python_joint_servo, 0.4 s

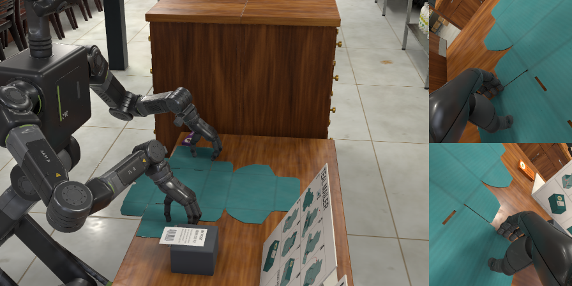R joints 57 33 -77 112 30 -87 68, 434 -90 20, -10 -10 -99, 99 9 -11, 50, tips 15 15 125, 21 79 125, 4 81 125, -12 80 122, -27 82 109. L joints 5 43 -9 122 26 -87 30, 395 328 20, -12 7 -99, -99 -11 11, 50, tips 15 -14 124, 21 -80 125, 4 -79 125, -13 -80 121, -28 -82 109. Torso joints 297. Base. Camera 872 -1420 929, -22 88 -43, 97 24 0
right.servo_j([0.994, 0.572, -1.351, 1.961, 0.520, -1.520, 1.184])
right.gripper.move(0.050)
right.move_thumb(0.015, 0.015, 0.125)
right.move_index(0.021, 0.079, 0.125)
right.move_middle(0.004, 0.081, 0.125)
right.move_ring(-0.012, 0.080, 0.122)
right.move_little(-0.027, 0.082, 0.109)
left.servo_j([0.091, 0.746, -0.154, 2.129, 0.446, -1.512, 0.528])
left.gripper.move(0.050)
left.move_thumb(0.015, -0.014, 0.124)
left.move_index(0.021, -0.080, 0.125)
left.move_middle(0.004, -0.079, 0.125)
left.move_ring(-0.013, -0.080, 0.121)
left.move_little(-0.028, -0.082, 0.109)
torso.move(0.297)
base.move(0.000, 0.000, 0.000)

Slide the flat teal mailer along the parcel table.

right.servo_j([0.960, 0.599, -1.362, 2.054, 0.496, -1.570, 1.226])
right.gripper.move(0.049)
right.move_thumb(0.015, 0.014, 0.125)
right.move_index(0.022, 0.079, 0.125)
right.move_middle(0.004, 0.078, 0.125)
left.servo_j([-0.016, 0.769, -0.113, 2.220, 0.444, -1.519, 0.561])
left.gripper.move(0.049)
left.move_index(0.021, -0.078, 0.126)
left.move_ring(-0.013, -0.081, 0.121)
